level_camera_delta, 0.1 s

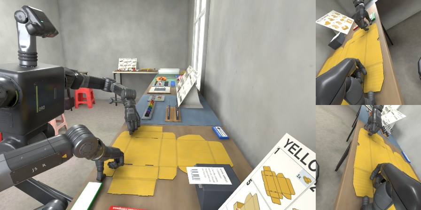R -173 421 573, 4 100 7, 41 -8 91, 28, tips 15 16 108, 16 75 107, 6 44 75, -10 40 66, -21 39 60. L -148 421 904, 2 100 -7, -27 8 96, 28, tips 15 -16 108, 16 -75 107, 6 -44 75, -10 -40 66, -21 -39 60. Base. Camera 421, 0 28 96, 100 0 0

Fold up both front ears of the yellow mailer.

R500491507502500500486t503504498i500499500m500500500r500500499l500500499 L500489494499500500486t503495498i500500500m500500500r500500500l501500500 B500500500
